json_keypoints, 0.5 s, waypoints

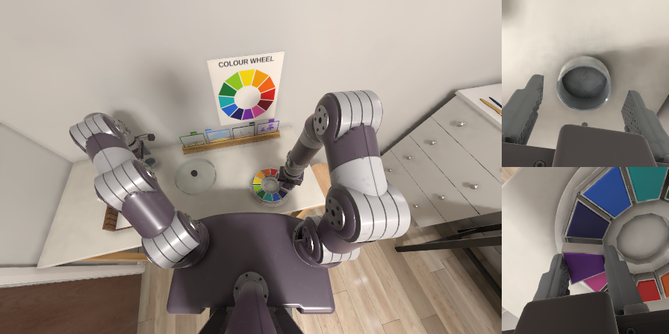R 314 -160 856, 0 0 -100, 23 97 0, 38. L 454 521 848, 0 1 -100, 96 28 0, 82. Base. Head 0 60. Camera 9 1 1560, 50 0 -87, 0 -100 0
{"right": {"points": [313.6, -159.7, 976.2, 306.7, -188.0, 856.2, 320.3, -131.7, 856.1]}, "left": {"points": [454.1, 520.6, 968.3, 503.4, 535.3, 848.5, 405.5, 507.0, 848.1]}, "base": [0.0, 0.0, 0.000], "head": [-0.001, 1.051]}

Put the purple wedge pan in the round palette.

{"right": {"points": [313.2, -159.4, 959.6, 307.3, -184.9, 839.6, 319.5, -134.2, 839.5]}, "left": {"points": [454.0, 520.3, 947.5, 503.3, 535.1, 827.8, 405.4, 506.8, 827.3]}}
